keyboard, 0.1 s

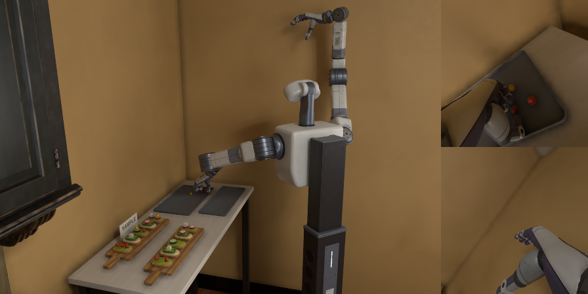R 429 -85 2136, -58 73 38, -59 -69 43, 96, tips 15 -12 123, 21 106 124, 4 106 125, -13 107 122, -28 104 102. L -135 867 2218, 1 100 0, 97 -1 -23, 15, tips 17 -26 107, 17 -68 108, 7 -43 74, -10 -41 67, -21 -39 59. Base. Camera 871, -1 25 97, 100 2 0

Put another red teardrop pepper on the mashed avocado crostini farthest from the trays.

L> f1 x7
